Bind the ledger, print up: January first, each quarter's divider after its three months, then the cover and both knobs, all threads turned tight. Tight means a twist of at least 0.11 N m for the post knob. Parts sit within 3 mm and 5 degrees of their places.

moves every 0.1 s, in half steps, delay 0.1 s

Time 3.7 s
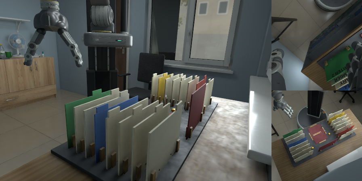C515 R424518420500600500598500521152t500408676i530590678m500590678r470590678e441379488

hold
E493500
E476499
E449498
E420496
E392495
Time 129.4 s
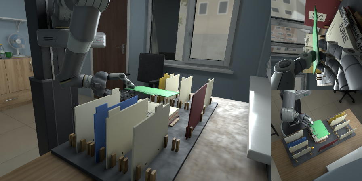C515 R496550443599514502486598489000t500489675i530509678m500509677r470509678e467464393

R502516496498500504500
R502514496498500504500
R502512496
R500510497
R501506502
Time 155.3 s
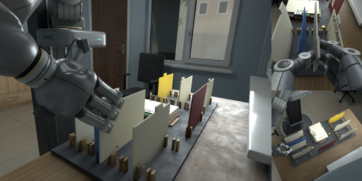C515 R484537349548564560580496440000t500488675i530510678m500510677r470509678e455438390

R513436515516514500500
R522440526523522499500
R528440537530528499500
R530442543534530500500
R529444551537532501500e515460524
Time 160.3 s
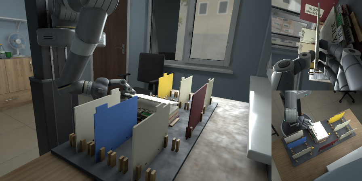C515 R497557441598517511486597479001t500486676i530511678m500510678r470510678e472465396

R496500501t500497499i500503499m500503500r500504500
R493500501t500498499
R486498501r500502500
R478500502
R467510504m500500499
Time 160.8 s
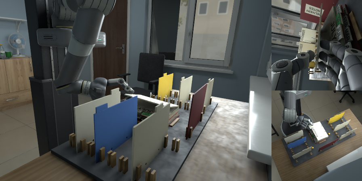C515 R493557442598517510486597479008t500483675i530515678m500514678r470514678e469466394

R461520506
R464526504e469538487
R470528501e476538494
R472522497
R472516492i500499500
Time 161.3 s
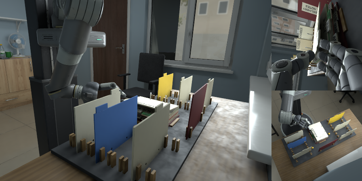C515 R484563442598517510486597479007t500483675i530515678m500514677r470514678e460475390

R483508486
R497502484i500498500
R506500485i500501500m500501500r500501500
R510500490r500502500
R508500494t500499500m500502501
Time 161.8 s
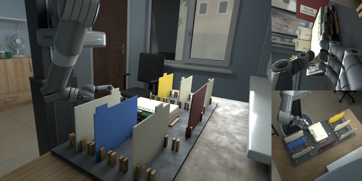C515 R483564439598517511486597479008t500483675i530515678m500514677r470514678e459475390

R506500495t500499501
hold
hold
R497498497
R492494494
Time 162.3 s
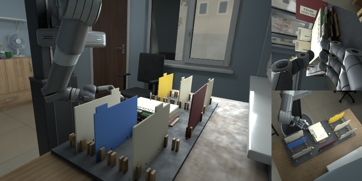C515 R484564438598517511486597479010t500482676i530516678m500516678r470516678e460474390

R476480484497498500500
R465462470493496501500
R460440452483492498500
R466424437472486497500e477398491
R476418427462478495500e493384504
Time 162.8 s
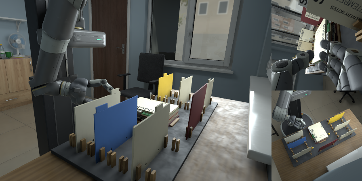C515 R476554429598518513487594469010t500482676i530516678m500516678r470516678e454463387

R486418418458474493500
R496422410458472493500
R500430406457470492500
R505440405458470490500
R505452405460468492500e491446518
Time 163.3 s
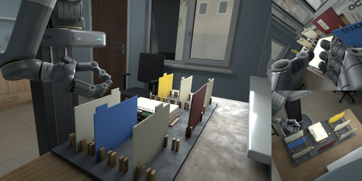C515 R473533406593522530505574433010t500482676i530516678m500516678r470516678e453432391

R500466409462468492500e489468509
R495476416462466492500e483482501
R487486422464466494500e479492497
R483496429462466495500e481502493
R478506433462466495500
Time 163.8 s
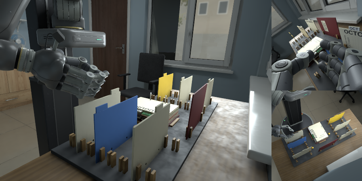C515 R471526383581531550534545418010t500482676i530516678m500516678r470516678e449423393

R475512435463464497500
R472518440465464498500
R468524446463464499500
R467530457463466499500
R466532466465468498500e505514496
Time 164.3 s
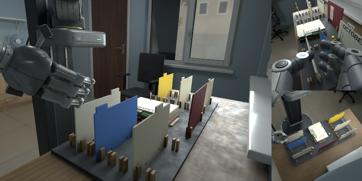C515 R462532365560551562566513426010t500482676i530516678m500516678r470516678e443428389

R470530476470472499500e507510499
R476528484474476500500
R484526493480482501500
R491522502487488500500
R503524513493494501500
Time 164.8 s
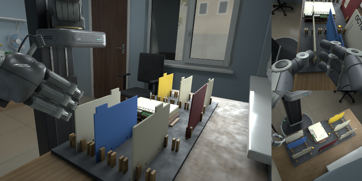C515 R455540361548563561580497440010t500482676i530516678m500516678r470516678e444430389

R516528523
R524530529
R524532532
R520528527
R514520520
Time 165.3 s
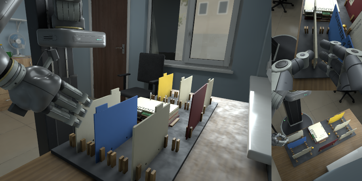C515 R461549369547564561581497441010t500482676i530516678m500516678r470516678e449431390

R508508509
R503502503
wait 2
Rt500505500i500496500m500496500r500497500
R501500502t500506500i500495500m500495500r500496500
R501502502m500495500
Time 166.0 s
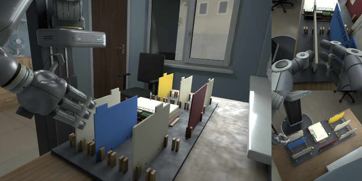C515 R462550370547564561581497441007t500484676i530514678m500514678r470514678e450431390

R501502502t500506500i500495500m500495500r500496500
Rt500501500i500499500m500499500r500496501
R500500500t500500499i500500499r500499500
R499500498500498500500t500512494i500494497m500494497r500496497
R499498498t500522489i500489495m500488495r500491495
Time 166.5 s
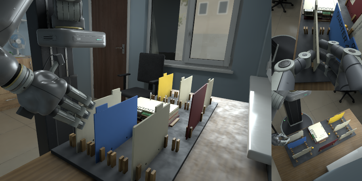C515 R462550370547564561581497441003t500486677i530512678m500512679r470511679e450432390

R499490498t500529484i500485494m500484493r500486494e505494503
R500476500i500485494e506484508
R502458499t500527485e502470512
R500446500e497460515
R500450503502502499500e497466513
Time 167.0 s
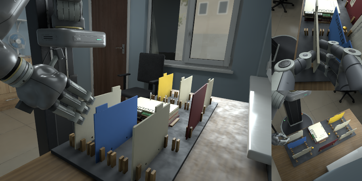C515 R462545370546565561581497442000t500488675i530511678m500510678r470510677e451428392

R501464504504504499500e496478508
R507480512511506501500
R509490521518512503500
R516496531524518504500
R519498542529522504500
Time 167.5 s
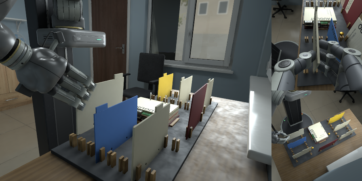C515 R463536373550560563576504435000t500488675i530511678m500510678r470510677e451423394

R523502553535528505500
R527506561539532507500
R529508567542532507500e515524496
R531508568542530507500
R532510573541532505500
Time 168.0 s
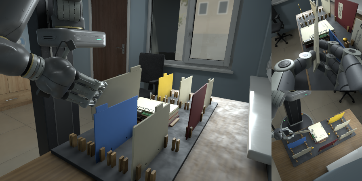C515 R471537389565541564555534423000t500488675i530511678m500510678r470510677e454428393

R532512573541532505500
R532514573542532507500e522532498
R533514574542530507500
R533514574541530505500
R533514574539532507500
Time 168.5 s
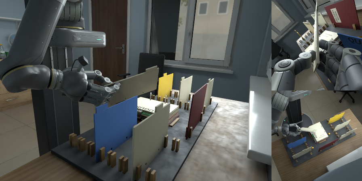C515 R480540408580524555531563429000t500488675i530511678m500510678r470510677e458434393

R532516573540532508500e524544501
R532516573542532507500e523550499
R533518571542532507500
R529518567539530507500
R525516562539528507500
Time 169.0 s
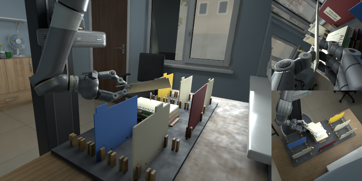C515 R489544427593512535506588453000t500488676i530511678m500510678r470510677e464446393

R523514553536528506500
R519514544531524506500
R514514535524518504500e511544504
R511516522515512503500e512532505
R506516513510508502500
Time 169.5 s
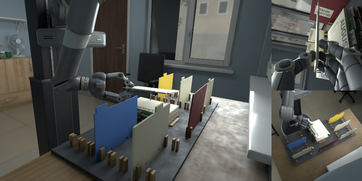C515 R496549441599510514493599485000t500488676i530511678m500510678r470510677e468461393

R502508506
hold
hold
R502510499
R502520496499502498500
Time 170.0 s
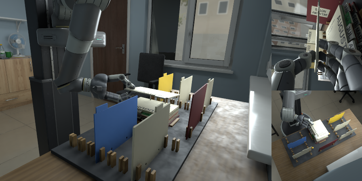C515 R496551442599510512491599488000t500488676i530511678m500510678r470510677e468464393

R502518496
R502510496
R501506502
R501504504
R498504504
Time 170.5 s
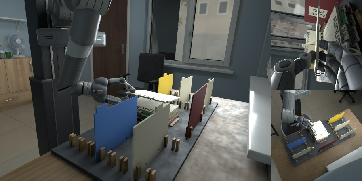C515 R497555442599510511492599487000t500488676i530511678m500510678r470510677e467467393

R497504503
R497502500497500500500
R499500498494500502500
R502500499494500505500t500526486r500487494
R501500502492500506500
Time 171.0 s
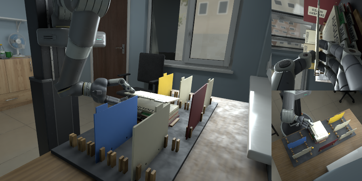C515 R496555442599511510490598485000t500488676i530511678m500510678r470510677e468467394

R501500502489500506500
R501498502491500505500
R501498502494500502500
hold
hold
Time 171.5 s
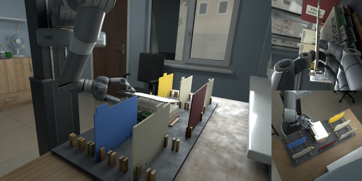C515 R497555442598517509486597478000t500488676i530511678m500510678r470510677e471464395

hold
R500502500t500514494i500492497m500492497r500493497
Rt500501500i500499500m500499500r500499500
Rt500499500i500501500m500501500r500501500
R498500501t500498500i500503500m500503500r500503500
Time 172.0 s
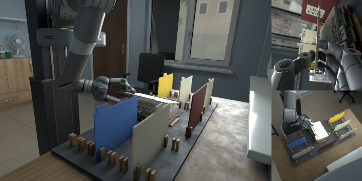C515 R497556442598516509486597478001t500487677i530512678m500511678r470510677e470465395

R497500503t500497499i500503500m500504500r500504500
R494500502
R487500506i500502499r500501500
R479500509
R470508514
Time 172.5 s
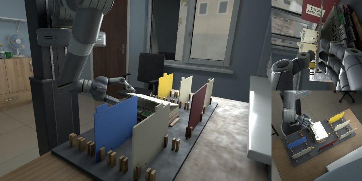C515 R495556443598516509486597478009t500483676i530516678m500515679r470514678e467466393

R463518518e470538486
R466518515e470538489
R472514513i500498500
R473514502
R474516493
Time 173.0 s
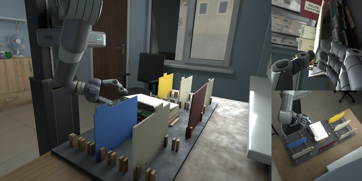C515 R487559447598516509486597478009t500483676i530517678m500515679r470514678e460474390

R483516488490498500500i500498499
R494514487477496498500
R504510489472494497500t500499500i500499500r500501500
R506506495475496498500
R506502495484498500500i500501500
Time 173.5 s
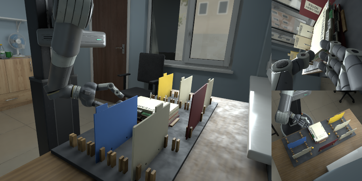C515 R483563444598516509489592462009t500483676i530515678m500515679r470514677e454476388

R506500495i500501500r500501500
hold
R502500499
R496498498m500501499
R492496496
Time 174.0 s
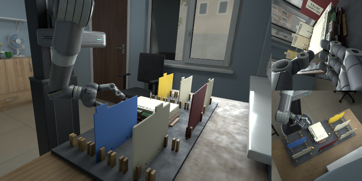C515 R484564443598517509489590458010t500482676i530516678m500515678r470515678e455475388

R486492493500498500500m500501500
R485486492497496500500
R492482496492492499500
R499480506486486499500
R509478514480480498500e532466510
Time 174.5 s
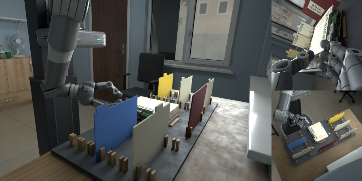C515 R481560442598517513491588454011t500482676i530516678m500516678r470515678e455470387

R517476517475476498500
R526472522469470497500
R534470526466466497500
R544470528465466495500
R550472529465466495500
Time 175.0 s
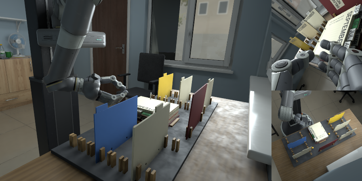C515 R488553448592521534508572431011t500482676i530516678m500516678r470515678e471453396

R552474532465464495500e585424575
R556474534465464495500e583422587
R558476535463466497500e572420596
R558476535463466497500e562422607
R559476537465466495500e556420615
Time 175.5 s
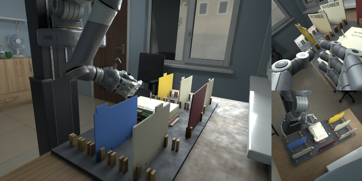C515 R503546458578533553537544418011t500482676i530516678m500516678r470515678e492431420

R560480538465466495500
R560482538462466495500
R557482538462466495500
R553484539465468495500
R549488534466470497500
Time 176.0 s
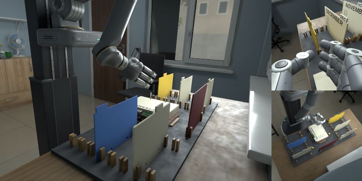C515 R517542468562548562563517424011t500482676i530516678m500516678r470515678e499415447

R541492531472474497500e497460593
R534494526477478498500
R526500522480484498500
R522506521486490499500
R521516522494496499500
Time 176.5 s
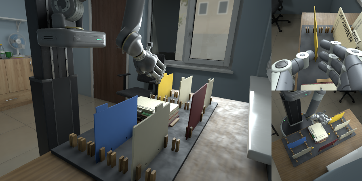C515 R529540477548563561580497440011t500482676i530516678m500516678r470515678e498405471

R522526526497498500500
R521532529
R523532531
R519526526
R514518517
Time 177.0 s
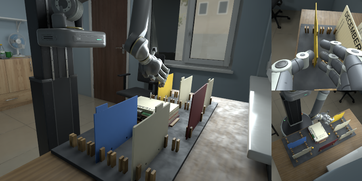C515 R534547483547564560581496442011t500482676i530516678m500516678r470515678e502410476

R508510509
hold
hold
hold
Rt500505500i500496500m500495500r500496500
R500502500
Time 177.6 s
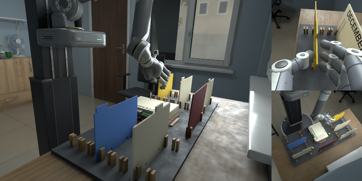C515 R536550486547564560581495441011t500482676i530516678m500516678r470515678e503412477

R501502502m500495500
Rt500505500i500496500m500494500r500496500
Rt500505500i500496500m500495500r500496500
R499500498t500499500i500496500m500499499
Rt500505498i500498499m500496498r500499499
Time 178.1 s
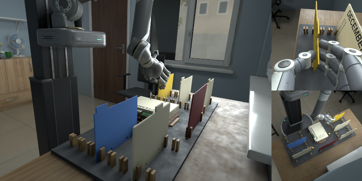C515 R536550486547564560581495441000t500487676i530511678m500510679r470510678e503413477

R499498498t500515492i500494497m500491496r500494497
R499490498t500526487i500489495m500486495r500489495
R499478498t500528484i500487494m500485493r500487494
R500460500t500526485m500485493
R500448500e471456511
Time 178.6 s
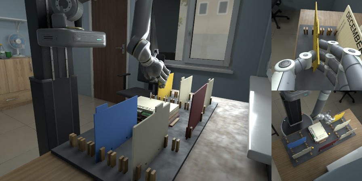C515 R536547486547564560581495441000t500489675i530510678m500509678r470509677e500408478

R499452498502500499500e474462509
R497462500503502500500
R496474495508506501500
R493482488514510501500
R488484482519514505500
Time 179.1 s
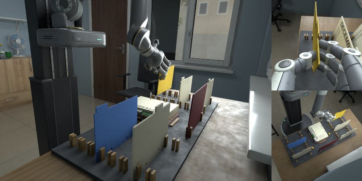C515 R536537485549563560579497439000t500489675i530510678m500509678r470509677e495401479

R483484480525518505500
R477484475531524506500
R472486469535528508500
R468486464538530508500
R467484463540530508500
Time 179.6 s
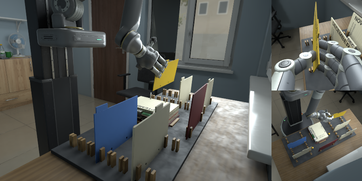C515 R530532478560549564563521425000t500489675i530510678m500509678r470509677e496404461

R465486461540530508500
R462490461538530508500
R461492459538530508500
R461496459538530508500e488542416
R460500461538532508500e484546417
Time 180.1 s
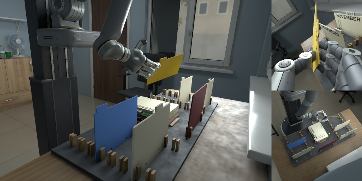C515 R520528467575532558536554424000t500489675i530510678m500509678r470509677e494413438

R461502462538532508500e477548415
R460506461538530508500t500525486i500486494e470552413
R458512459536530506500e465556414
R460520461536532506500
R461524462538532508500
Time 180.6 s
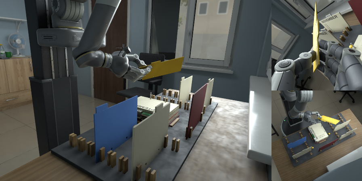C515 R509530455589520542510580441000t500489675i530510677m500509678r470509677e485428415

R462530464538530508500
R463538465536530506500
R470542470534530506500
R474542475529526507500
R479542481525520505500
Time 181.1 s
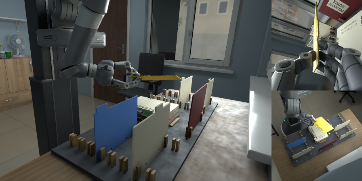C515 R500540446597516520491595472000t500489675i530510677m500509678r470509677e474447399

R484540484518516503500
R491534489513512503500e491544489
R495528494507506502500e503534500
R499516498e504516502
hold
